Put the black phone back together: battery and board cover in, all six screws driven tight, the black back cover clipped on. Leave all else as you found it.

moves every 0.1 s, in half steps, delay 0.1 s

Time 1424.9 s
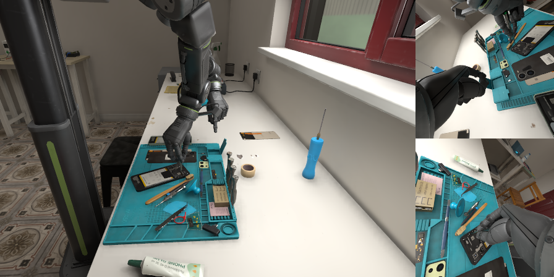C527 R481588396503599511442511420001t515533605i520544606m505548605r492535551l482534546e486484368 L505583447495600499462499592000t528435579i524411604m505467554r492468549l482469546e462491510

hold
hold
hold
hold
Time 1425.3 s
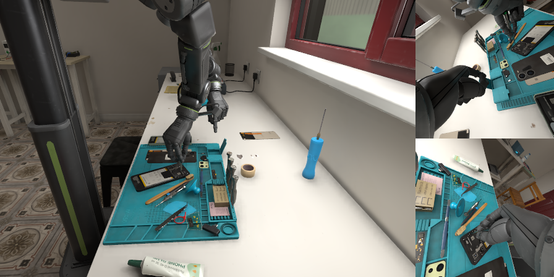C527 R481588396503599511442511420001t515533605i520544606m505548605r492535551l482534546e486484368 L505583447495600499462499592000t528435579i524411604m505467554r492468549l482469546e462491510

hold
R498502502
R498502502500506500500
R498502502500512500500
R498502500500524500500
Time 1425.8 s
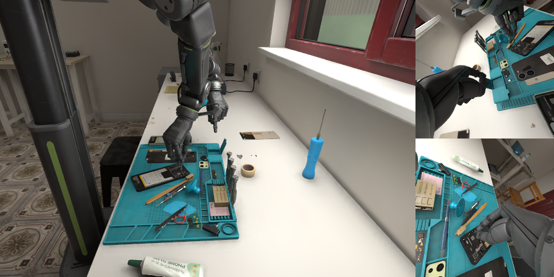C527 R481588397503599511441511420001t515532605i520544606m505547605r492535551l482534546e486484368 L505583447495600499462499592000t528435579i524411604m505467554r492468549l482469546e462491510

R498502500500532500500
R500502500500538500500
R500502500500542500500
R500502500500544500500
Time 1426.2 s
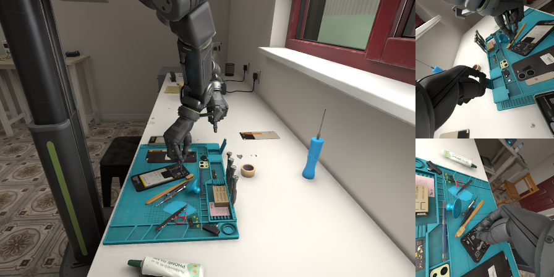C527 R482588396505599510428510431001t514532605i520543605m505548605r492535551l482534546e485484366 L505583447495600499462499592000t528435579i524411604m505467554r492468549l482469546e462491510

R498502500500544500500
R500502500500544500500
R498502500500544500500
R498502500500544500500
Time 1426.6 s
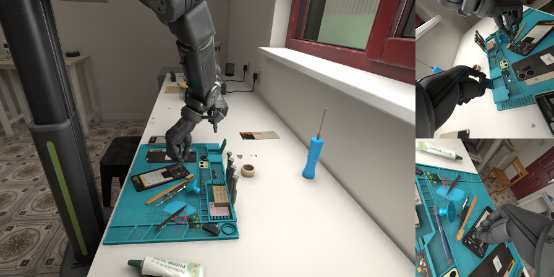C527 R482588396507599508414510450001t514532605i520543605m506548605r492535551l482534546e483485364 L505583447495600499462499592000t528435579i524411604m505467554r492468549l482469546e462491510

R498502500500542500500
R500502500500536500500
R500500500500528500500
hold
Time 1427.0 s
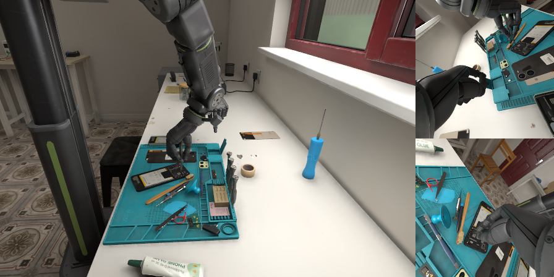C527 R482589396508599507405510470001t514532605i520542605m506548605r492535551l482534546e482485362 L505583447495600499462499592000t528435579i524411604m505467554r492468549l482469546e462491510

hold
hold
hold
R498498502
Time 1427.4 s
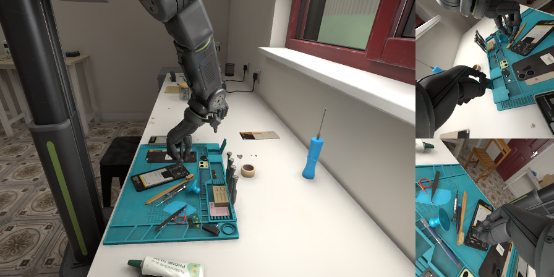C527 R482588396509599506404510475001t514532605i520542605m506548605r492535551l482534546e482485361 L505583447495600499462499592000t528435579i524411604m505467554r492468549l482469546e462491510

R498494502
R498490502
R498488500500498500500
R496490499502480498500e509490506
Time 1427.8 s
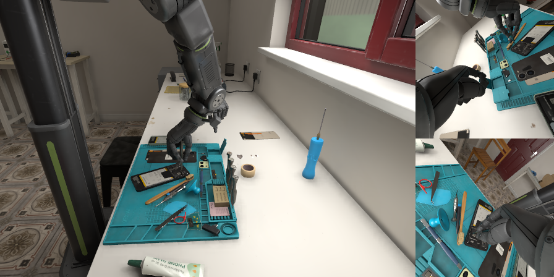C527 R482588396509599506404510475001t514532605i520543605m506548605r492535551l482534546e482484361 L506583447495600499462499592000t528435579i524411604m505467554r492468549l482469546e462491510

R496494499504458499500
R496498499506428501500
R498500500506408501500
R498500498506408503500
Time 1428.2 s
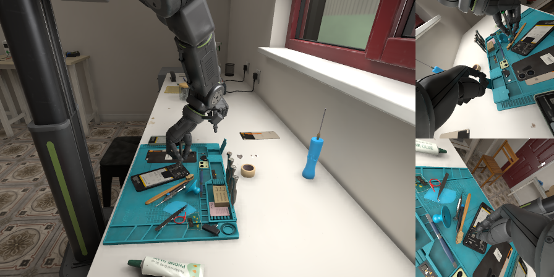C527 R482587396507599511413511452001t514532605i520543605m506548605r492535551l482534546e484483363 L506583447495600499462499592000t528435579i524411604m505467554r492468549l482469546e462491510

R500498498506420503500
R500498500504448503500
R500498500502472500500
hold
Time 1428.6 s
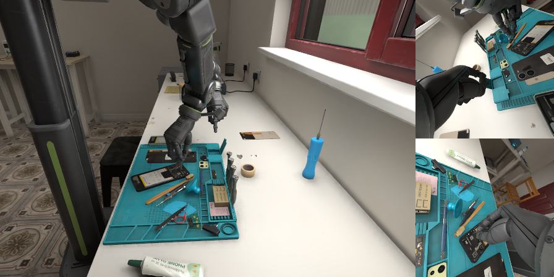C527 R482587396500599515439512422001t514532605i520543605m506548605r492535551l482534546e486483366 L506583447495600499462499592000t528435579i524411604m505467554r492468549l482469546e462491510

hold
hold
hold
Ri499500500
hold
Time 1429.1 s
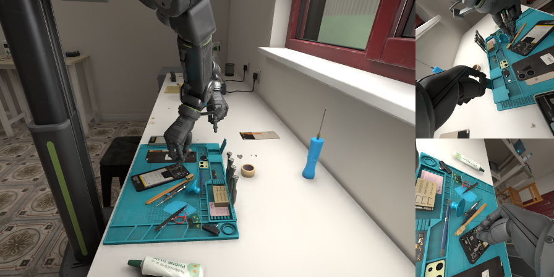C527 R482587396500599516441512420001t514532605i520543605m506548605r492535551l482534546e486483366 L506583447495600499462499592000t528435579i524411604m505467554r492468549l482469546e462491510

hold
hold
hold
hold
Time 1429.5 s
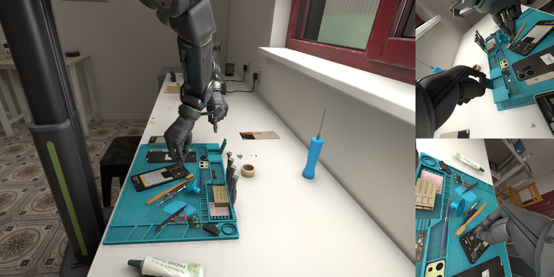C527 R482587396500599516441512420001t514532605i520544606m506548605r492535551l482534546e486483366 L506583447495600499462499592000t528435579i524411604m505467554r492468549l482469546e462491510

R490494511
R483490520498500498500
R472488536
R466490547
R461494557
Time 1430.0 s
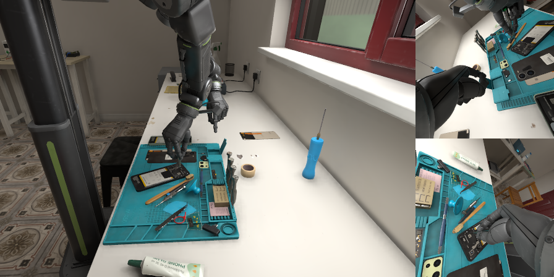C527 R480586399500599515441512420001t514532605i520544606m506548605r492535551l482534546e486483367 L506583447495600499462499592000t528435579i524411604m505467554r492468549l482469546e462491510

R461500555
R466508547
R474512534
hold
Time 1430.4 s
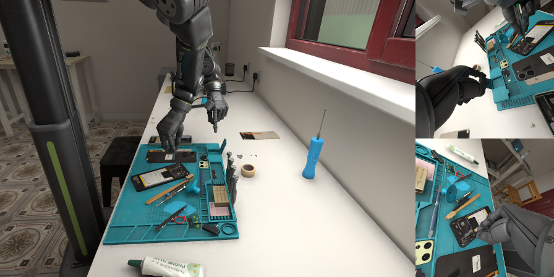C527 R474586407501599515441512420001t514532605i520544606m506548605r492535551l482534546e487487372 L506583447495600499462499592000t528435579i524411604m505467554r492468549l482469546e462491510

R492504511
hold
hold
hold
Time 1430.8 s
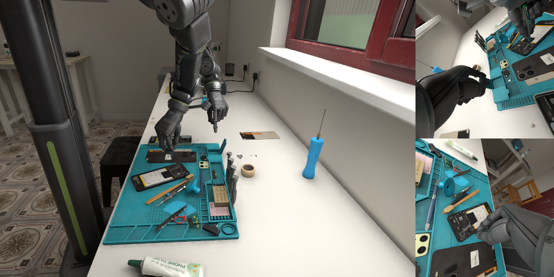C527 R473587409500599515441512420001t514532605i520544606m506548605r492535551l482534546e487488373 L506583447495600499462499592000t528435579i524411604m505467554r492468549l482469546e462491510

hold
hold
R498502500
R498506500
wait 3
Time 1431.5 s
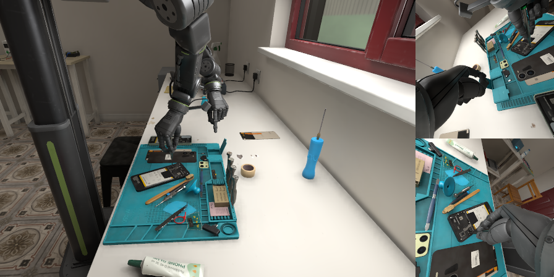C527 R473588409500599515441512420001t514532605i520544606m506548605r492535551l482534546e486488374 L506583447495600499462499592000t528435579i524411604m505467554r492468549l482469546e462491510

hold
hold
hold
hold
